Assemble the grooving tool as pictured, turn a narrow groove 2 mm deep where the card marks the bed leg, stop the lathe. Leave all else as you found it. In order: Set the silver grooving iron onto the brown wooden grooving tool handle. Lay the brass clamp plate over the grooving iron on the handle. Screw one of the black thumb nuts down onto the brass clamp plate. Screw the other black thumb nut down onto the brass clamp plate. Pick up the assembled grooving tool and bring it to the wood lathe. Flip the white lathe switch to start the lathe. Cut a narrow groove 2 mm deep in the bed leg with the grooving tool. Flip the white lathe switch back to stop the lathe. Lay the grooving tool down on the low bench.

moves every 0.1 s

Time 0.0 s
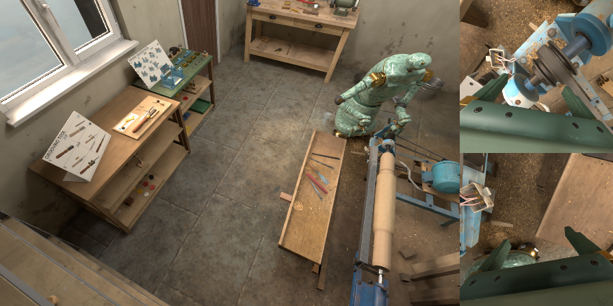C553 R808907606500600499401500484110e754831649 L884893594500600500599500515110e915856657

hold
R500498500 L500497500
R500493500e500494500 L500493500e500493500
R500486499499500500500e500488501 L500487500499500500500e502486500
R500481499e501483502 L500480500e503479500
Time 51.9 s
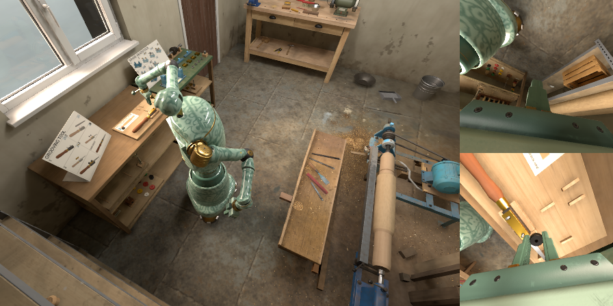C553 R329800600500600501427499569023e395714601 L489830376448586502497500400000e523772446

R488501454499477500500e488508501
R489501456499478500500
R492501467500484500500
R494500478500490500500
R497500489499495500500
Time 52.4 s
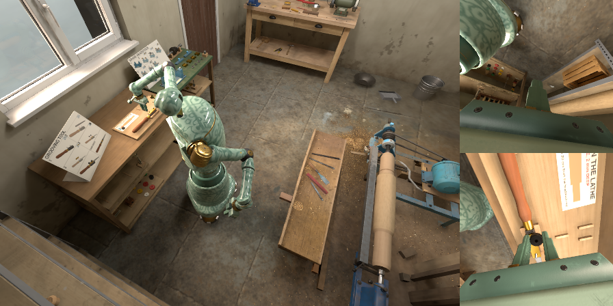C553 R324800582500600500410500544023e388717601 L489830376448586502497500400000e523772446

hold
hold
hold
R503500504
R507500508
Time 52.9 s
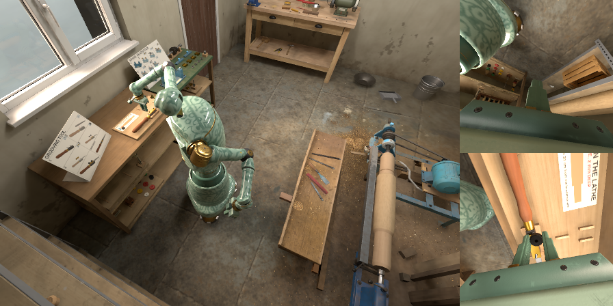C553 R325801583500600500410500544023e388717601 L489830376448586502497500400000e523772446

R512500514
R516501519500499500500
R518501521
R517501521
R516502519501500499500e515500501
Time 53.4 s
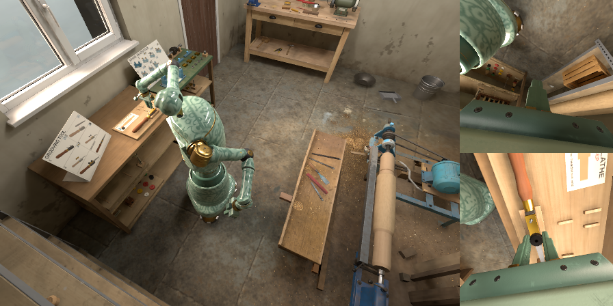C553 R333801593500600500410500543023e397715601 L489830376448586502497500400000e523772446

R513503516
R508504510
R504504505
hold
hold
R500500500
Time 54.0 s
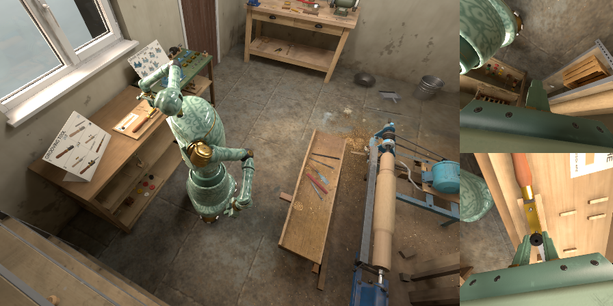C553 R336803597501600501410500543023e400715601 L489830376448586502497500400000e523772446

R500502500
R500504500
R500506500
R501507500
R500506500
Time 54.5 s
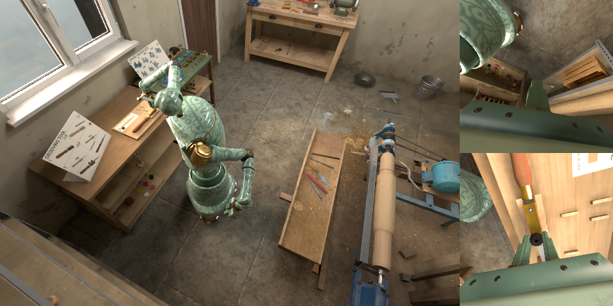C553 R336806597501600500410500543023e399716601 L489830376448586502497500400000e523772446

R500504500
R500503500
hold
hold
R500502500
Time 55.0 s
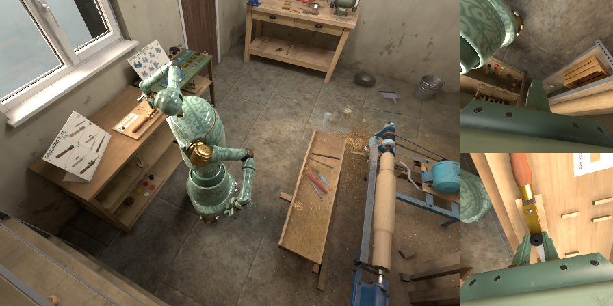C553 R336807597500600501410500543023e398717602 L489830376448586502497500400000e523772446

R500503500500504500500
R500503500500523500500
R500503500500543500500e495493498
R500503500500554500500
R500503501500556500500
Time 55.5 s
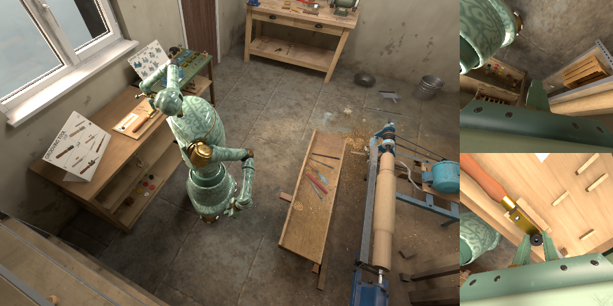C553 R336807597500600500452500588023e397714601 L489830376448585502497500400000e523772446

R500503501500557500500e491490496
R500503501501557500500
R500503501501556500500
R500503501501556500500e490489495
R500503501501556500500
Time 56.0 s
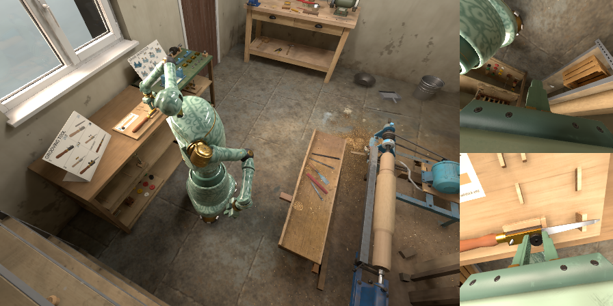C553 R336807597500600500551500586023e392707598 L489830376448585502497500400000e523772446

R500503501501556500500
R501503501501556500500
R501503501501557500500e487489492
R501503501501557500500
R501503501500557500500
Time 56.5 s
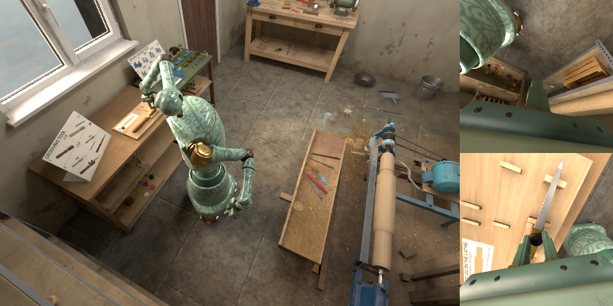C553 R336807597499600500600501500023e386700594 L489830376448585502497500400000e523772446

R501503501500557500500
R501503501501557499500
R501503501501556499500
R501503501501553499500
R501503501501534500500
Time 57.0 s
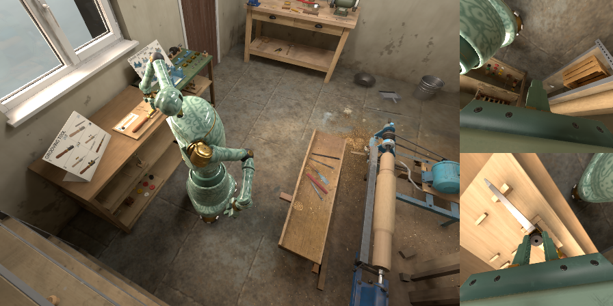C553 R336807597500600500556500417023e377694587 L489830376448586502497500400000e523772446

hold
hold
hold
R501502501500476499518
R501502501499451499500e518513515
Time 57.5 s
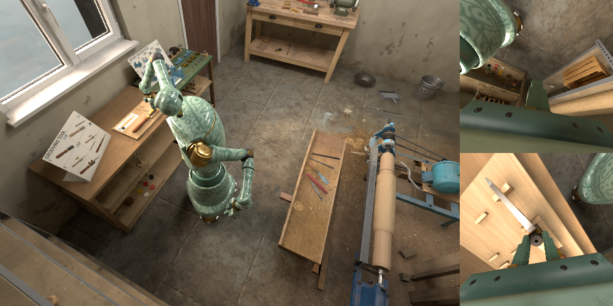C553 R336808597500600500571500430040e377694587 L489830376448586502497500400000e523772446

R501502501499441500500
R500500500500440500500
R499499499500441500500
R499500499499440500500
R500500500499441500500e516515511
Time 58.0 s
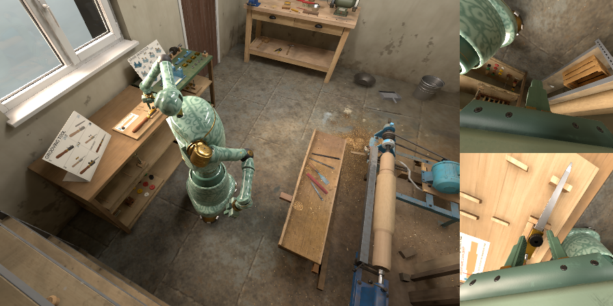C553 R336808597500600500595500532041e386701594 L489830376448586502497500400000e523772446

R500500500500440500500
R500499500500440500500
R500499500500441499500e512515508
R500500500500441499500
R500500500499440500500
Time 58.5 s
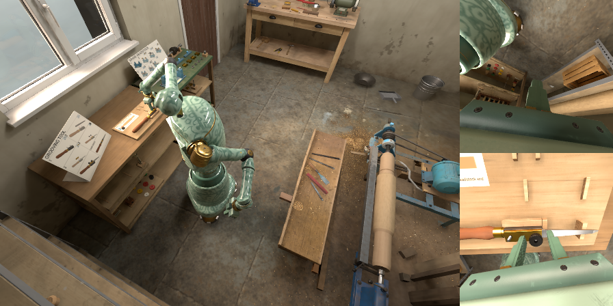C553 R336808597500600500513500599041e393709599 L489830376448586502497500400000e523772446

R500500500499440500500
R500500500500441500500e509514505
R500500500500441500500
R500500500499440500500e508513504
R500499500499440500500e508514504
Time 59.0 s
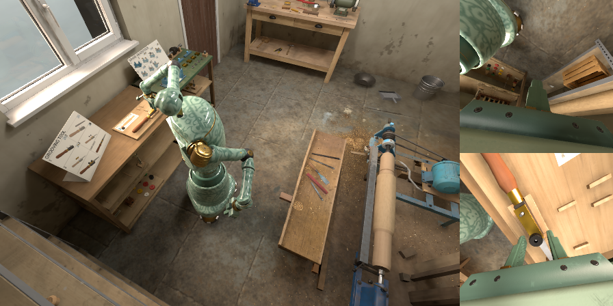C553 R336808597500600500417500556041e398716601 L489830376448586502497500400000e523772446

R500500500500441500500
R500500500500441500500e506513503
R500500500500440499500
R500499500500440500500e506514502
R500500500500440500500
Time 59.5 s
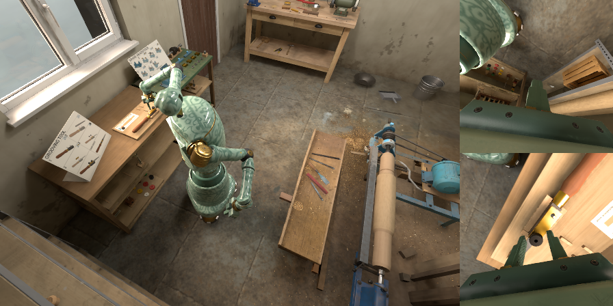C553 R336808597500600500413500451041e401723603 L489830376448586502497500400000e523772446

R500499500499440500500e506514502
R500499500499441500500
R500500500499441500500e507514502
R500500500500440500500
R500500500500440500500e506514501
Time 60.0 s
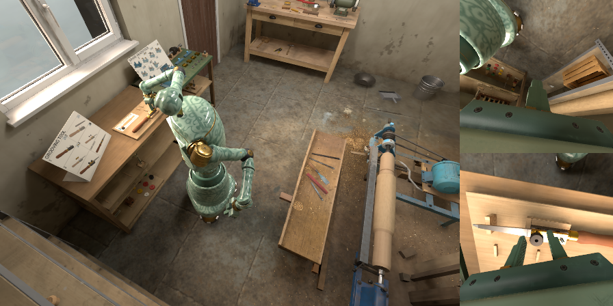C553 R336808597500600500505500400041e404730604 L489830376448585502497500400000e523772446

R500500500500445500500
R500500500499465500500
R500499500500491500460
R500499500500523500460e499497500
R500500500500547500470
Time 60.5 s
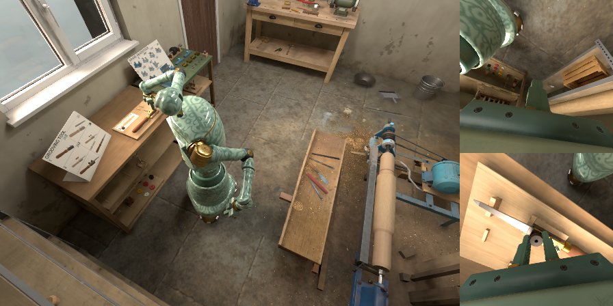C553 R336808597500600500522500403023e405732604 L489830376448586502497500400000e523772446

R500500500500558500500e496488499
R500500500501560500500
R500500500501560500500e495487499
R500500500500560500500
R500500500500560500500e496489499
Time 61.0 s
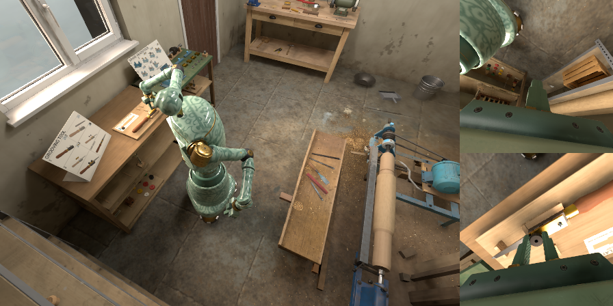C553 R336808597500600500423500436023e402725603 L489830376448585502497500400000e523772446

R500500500501559500500
R500500500501560500500
R500500501501560500500e493486497
R500500501501560500500
R500500500501560500500e494489497
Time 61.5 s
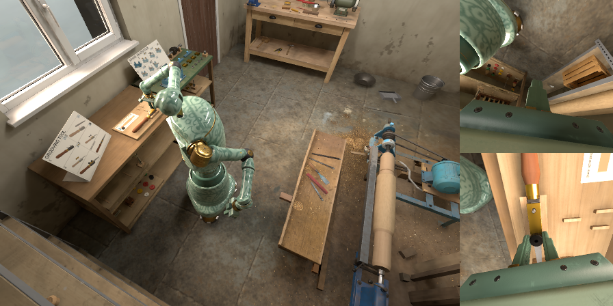C553 R336808597500600500408500540023e399718602 L489830376448586502497500400000e523772446

R500500500501560500500
R500500500500560500500
R500500501500559500500e493489497
R500500501501560500500
R500500501501559500500
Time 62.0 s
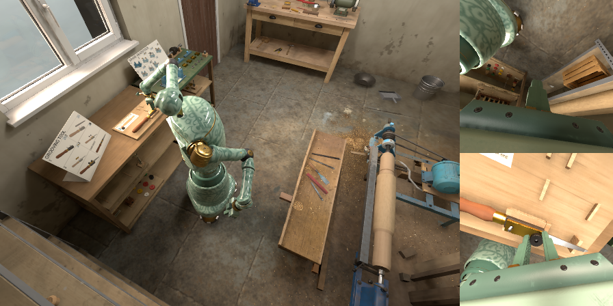C553 R336808597500600500495500600023e395712600 L489830376448585502497500400000e523772446

R500500501501560500500e490487494
R500500501501560500500
R500500501501560500500
R501500501501559500500e489487493
R501500501501560500500
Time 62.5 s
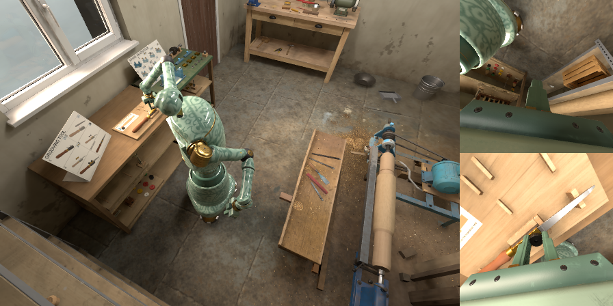C553 R336808597500600499587501549023e389704596 L489830376448586502497500400000e523772446

R501500501501560499500
R501500501501559499500
R501500501501559499500e485487490
R501500501501560500500
R501500501501560500500
